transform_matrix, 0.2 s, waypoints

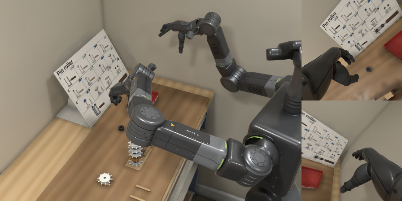R 597 -183 331, 38 0 -92, 92 0 38, 96, tips 15 -12 123, 21 106 124, 4 106 125, -13 107 122, -28 104 102. L 608 131 176, 1 1 -100, -99 -12 -1, 40, tips 15 -19 124, 23 -74 125, 6 -74 126, -10 -40 66, -21 -39 60. Base. Camera -148 914 1100, 47 -61 -64, -78 -62 1
right matrix: -0.001 0.923 0.384 0.597 1.000 0.003 -0.004 -0.183 -0.005 0.384 -0.923 0.331; gripper: 0.096; thumb: 0.015 -0.012 0.123; index: 0.021 0.106 0.124; middle: 0.004 0.106 0.125; ring: -0.013 0.107 0.122; little: -0.028 0.104 0.102
left matrix: 0.115 -0.993 0.006 0.608 -0.993 -0.115 0.007 0.131 -0.007 -0.007 -1.000 0.176; gripper: 0.040; thumb: 0.015 -0.019 0.124; index: 0.023 -0.074 0.125; middle: 0.006 -0.074 0.126; ring: -0.010 -0.040 0.066; little: -0.021 -0.039 0.060
base: 0.000 0.000 0.000

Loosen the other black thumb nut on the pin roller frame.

right matrix: -0.001 0.923 0.384 0.597 1.000 0.003 -0.006 -0.183 -0.007 0.384 -0.923 0.331
left matrix: -0.041 -0.999 -0.001 0.578 -0.999 0.041 0.001 0.141 -0.001 0.001 -1.000 0.186; middle: 0.006 -0.074 0.125
